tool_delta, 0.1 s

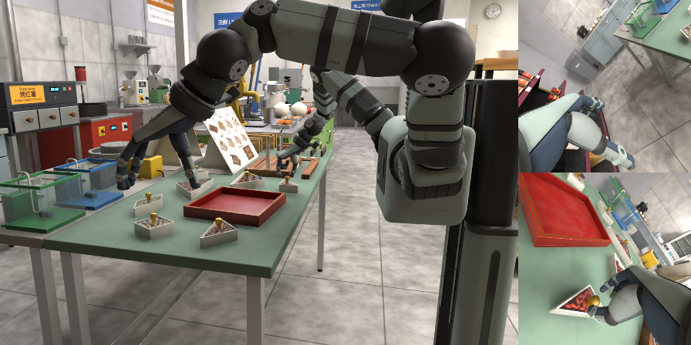R 99 349 1419, 0 100 -1, -100 0 -1, 17, tips 13 19 104, 13 61 105, 5 36 62, -8 34 55. L -144 148 562, -1 100 1, 100 1 -8, 81, tips 13 10 103, 18 -89 104, 3 -89 105, -11 -90 102. Base. Camera 411, 0 23 97, 100 0 0

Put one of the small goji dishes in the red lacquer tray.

R500500510500500500497t500503499i500496499m500501500r499500500 L500500500
